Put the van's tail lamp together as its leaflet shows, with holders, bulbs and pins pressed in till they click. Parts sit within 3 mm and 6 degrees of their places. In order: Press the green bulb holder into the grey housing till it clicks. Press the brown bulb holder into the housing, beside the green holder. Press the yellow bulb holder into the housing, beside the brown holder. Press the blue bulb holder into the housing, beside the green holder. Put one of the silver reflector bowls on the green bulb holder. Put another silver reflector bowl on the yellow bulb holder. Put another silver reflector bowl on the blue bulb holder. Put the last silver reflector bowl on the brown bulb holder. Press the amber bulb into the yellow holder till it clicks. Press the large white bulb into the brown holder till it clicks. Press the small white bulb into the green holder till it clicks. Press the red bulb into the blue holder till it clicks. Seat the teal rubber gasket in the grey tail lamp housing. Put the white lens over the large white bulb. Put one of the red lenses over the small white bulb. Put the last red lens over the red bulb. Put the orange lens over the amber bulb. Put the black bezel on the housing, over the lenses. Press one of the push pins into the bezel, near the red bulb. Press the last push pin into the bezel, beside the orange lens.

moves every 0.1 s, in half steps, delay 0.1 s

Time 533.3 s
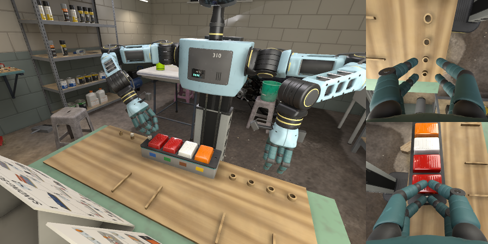C528 R473587399557579477463500407000t518494631i519509631m481508631r481492631e413529481 L574586353500600500538500593034t519525631i519475631m481475631r481525631e641520389

R501508502i500495500
R499510503t500505498i500495498m500493497r500506497
R499514503t500505498r500506497
R499514503t500504498m500494497
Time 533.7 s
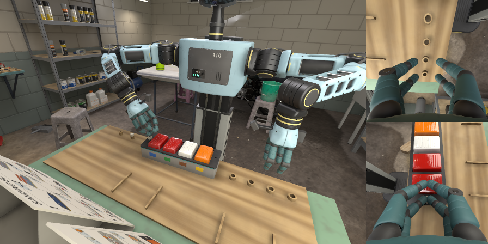C528 R473588399557579477463500407000t518495631i519508632m481506632r481494631e413530481 L574586353500600500538500593034t519525631i519475631m481475631r481525631e641520389

R499516503t500504498m500494497
R499518503t500504498i500495497r500506497
R499522503i500495498
R497526504
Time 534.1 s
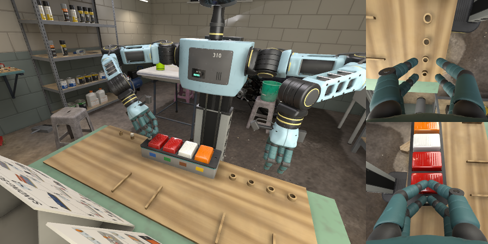C528 R473590399557579477463499407000t518496631i519508631m481507631r481493631e413530481 L574585353500600500538500593034t519525631i519475631m481475631r481525631e641520389

Rr500507498
R497516504i500495498
Rt500503499m500493498
hold
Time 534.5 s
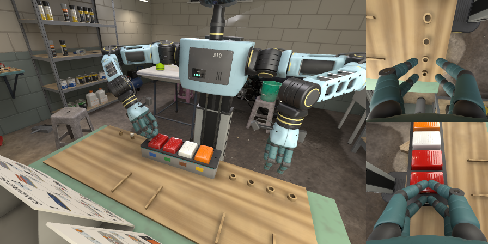C528 R473592399557579477463499407000t518496631i519508631m481507631r481493631e413531480 L574586354500600500538500593034t519525631i519475631m481475631r481525631e641520389

hold
R497506504i500496498
R497498504
R499488503t500498500i500500499m500498499r500502499
R494476507t500488500i500508500m500507499r500493499
